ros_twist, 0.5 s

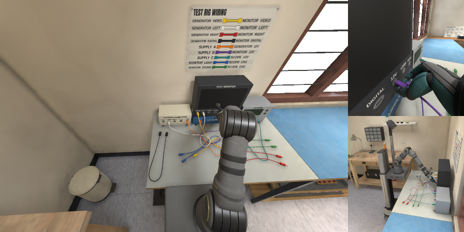R 605 -235 136, 71 6 -70, 9 -100 0, 7, tips 14 26 104, 13 52 105, 5 38 53. Base. Head -3 45. Camera 21 154 718, 71 -4 -71, -5 -100 0

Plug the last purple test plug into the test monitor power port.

twist: {linear: {x: -0.002, y: -0.001, z: -0.002}, angular: {x: 0.00, y: -0.04, z: -0.17}}
gripper: {position: 0.014}
thumb: {thumb_x: -0.002, thumb_y: -0.005, thumb_z: 0.002}
index: {index_x: 0.001, index_y: 0.005, index_z: 0.000}
middle: {middle_x: 0.000, middle_y: -0.003, middle_z: 0.018}
cmd_vel: {linear: {x: 0.000, y: 0.000}, angular: {z: 0.000}}
head: {pan: 0.00, tilt: 0.00}
